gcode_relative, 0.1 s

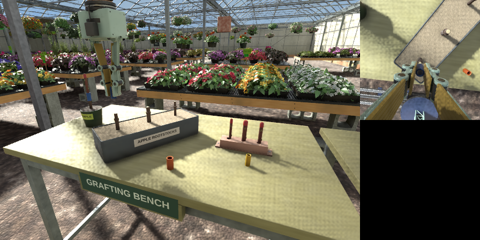R 856 112 1038, 0 0 -100, 0 -100 0, 18. Camera 335 -364 1173, 86 37 -36, 39 -92 -2

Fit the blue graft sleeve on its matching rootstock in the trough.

G91 G1 X-1.2 Y0.1 Z-9.5 A0.0 B0.0 C0.0 S0.0
